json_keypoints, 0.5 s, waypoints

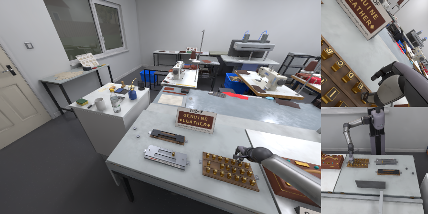R 507 -443 63, 0 0 -100, 95 -30 0, 20, tips 12 17 105, 13 62 105, 5 37 62, -9 34 55. Base. Camera 139 -3 672, 82 0 -57, 0 -100 0
{"arm": {"points": [507.3, -443.5, 182.6, 488.5, -437.4, 62.6, 526.2, -449.4, 62.6], "thumb": [12.5, 17.2, 104.8], "index": [13.1, 61.8, 105.4], "middle": [5.5, 37.0, 62.0], "ring": [-8.7, 33.7, 55.0]}, "base": [0.0, 0.0, 0.000]}

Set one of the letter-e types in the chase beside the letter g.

{"arm": {"points": [507.9, -439.7, 163.9, 493.2, -435.3, 43.8, 523.0, -444.8, 43.9], "thumb": [12.5, 23.2, 104.8], "index": [12.1, 56.8, 105.4], "middle": [5.5, 37.0, 62.2], "ring": [-8.7, 34.0, 54.8]}, "base": [0.1, 0.0, 0.000]}
